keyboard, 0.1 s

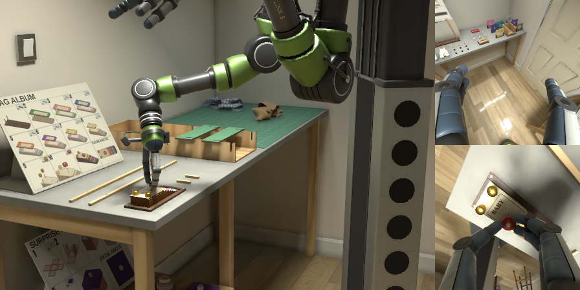R -177 482 1577, 0 100 0, -30 0 95, 17, tips 0 -18 145, 12 17 146, -12 17 146. L -141 24 1008, -73 57 -38, -47 -1 88, 126, tips 0 75 145, 12 -74 147, -12 -74 147. Base. Camera 547, 0 24 97, 100 0 0

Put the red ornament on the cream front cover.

R> a3 f3 x14
